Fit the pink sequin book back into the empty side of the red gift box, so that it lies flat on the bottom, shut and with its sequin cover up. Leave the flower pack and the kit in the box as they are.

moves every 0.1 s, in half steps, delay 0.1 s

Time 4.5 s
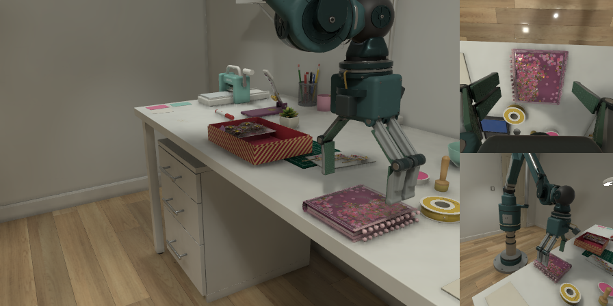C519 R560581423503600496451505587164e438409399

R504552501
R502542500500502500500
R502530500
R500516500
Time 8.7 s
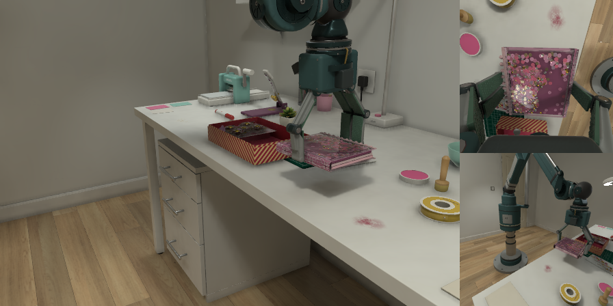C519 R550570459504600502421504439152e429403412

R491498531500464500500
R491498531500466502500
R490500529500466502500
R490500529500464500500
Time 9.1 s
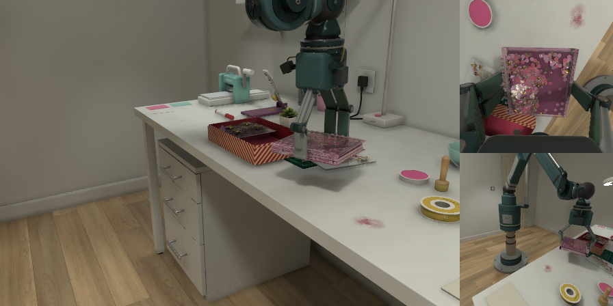C519 R548570466502600502443503418152e428403416

R489500531500464500500
R489500533498464502500
R489500531498464502500
R489500531498464500500
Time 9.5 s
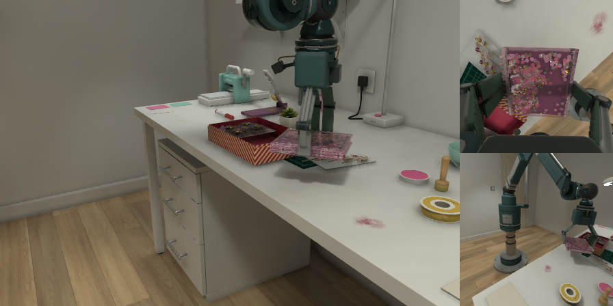C519 R545570473501600502469502405152e428404419

R489498533498466500500
R487498534498466500500
R487500534498464500500
R487500534498464500500
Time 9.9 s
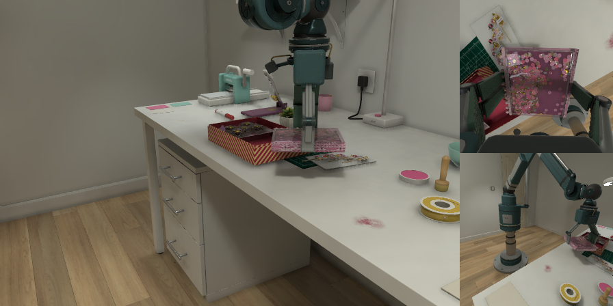C519 R542570480501600500497500400152e426405423

R487500534496464501500
R484500536496464501500
R484502536496466499500
R484502536496466499500
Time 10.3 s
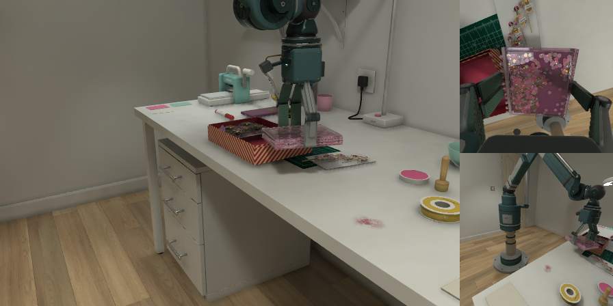C519 R540570487501600498521497402152e425406428

R484500536496468499500
R486500526496476499500
R489500519498484500500
R494500513498490500500
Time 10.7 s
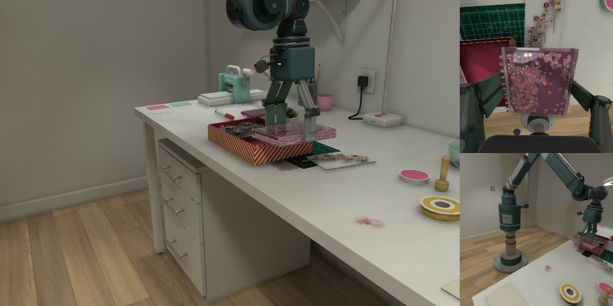C519 R536571494502600495543494410152e423407432

R497500506500494500500
R500500502
hold
hold
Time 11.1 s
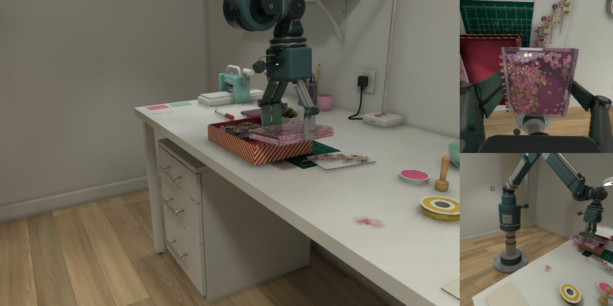C519 R536571495503600495546494411152e423407432

hold
R497500522492498497500
R493500544485496494500
R487508557477496489500
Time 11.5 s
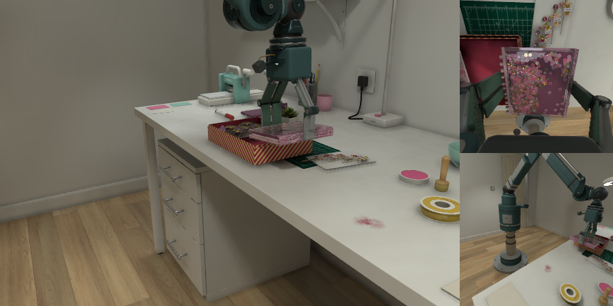C519 R535571500504599490547489412152e422409436

R483516558474498486500
R475524559472498484500
R476530551476498486500
R480530539483500489500
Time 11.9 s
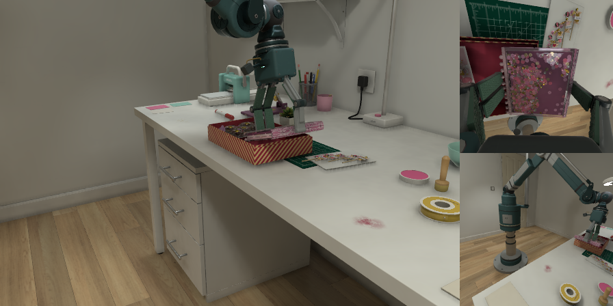C519 R531575510514595473546470416152e419417451

R484528528489500494500
R489518517
R497510510498500500500
hold
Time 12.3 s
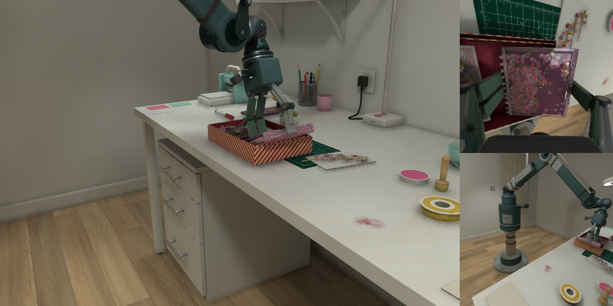C519 R528580516518592466544461419152e418422456

hold
hold
R498498500
hold
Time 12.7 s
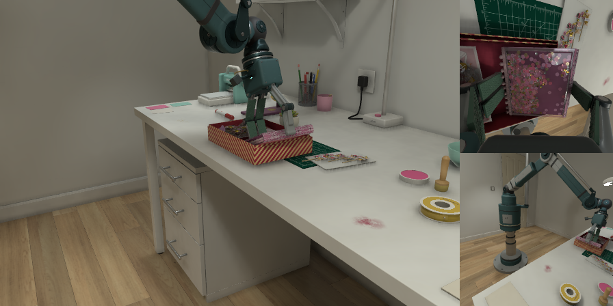C519 R528580516518592466544462419152e418422456

R498498500
hold
hold
hold
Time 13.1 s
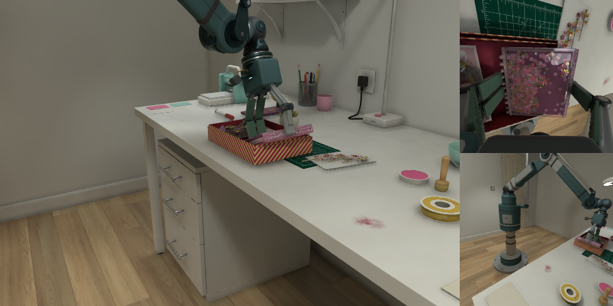C519 R528580516518592466544462419152e418421456

R500500500500500500510
R500500500500500500505
hold
hold
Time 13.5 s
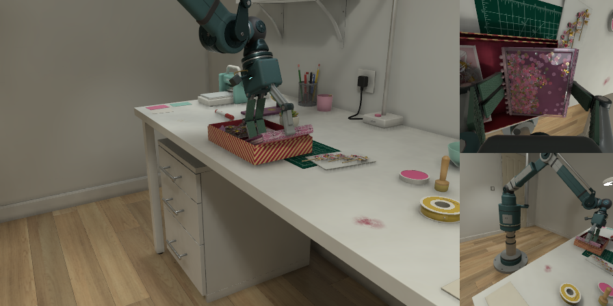C519 R528580516518592466544462419154e418422456

hold
hold
R500502500504500503500
R500508502511500506500
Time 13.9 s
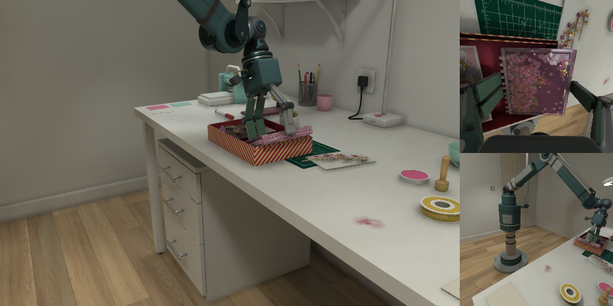C519 R528580516517593467544463419157e418421456

R498512502517500509500
R497514504521500511500
R499514504523500511500
R499514504524500514500
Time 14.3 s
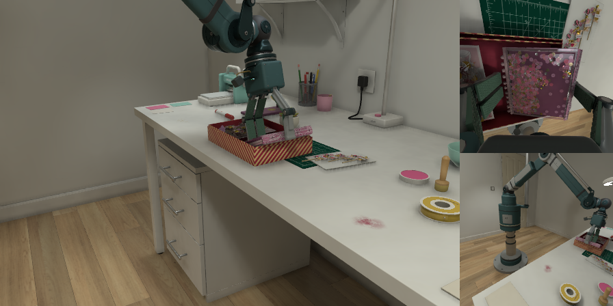C519 R528583516511597478546475415157e420420451

R497510506524500514500
R497508504525500512500
R497500504525500512500
R500490502528500514500
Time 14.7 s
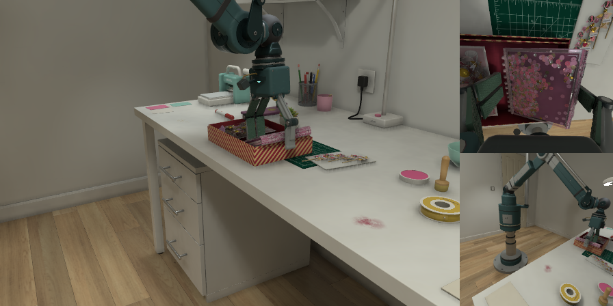C519 R527585517502600495548494412157e423418445

R500478500530500515500
R500468498532500517500
R501464496534500517500
R503464494534500519500
